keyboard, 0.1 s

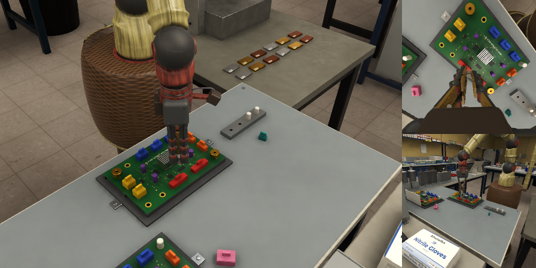R -44 621 660, 1 100 1, -3 -1 100, 11. Base. Camera 1610, 1 65 76, 100 -1 0

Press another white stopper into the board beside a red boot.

> a10 f10 s13 q1 x11
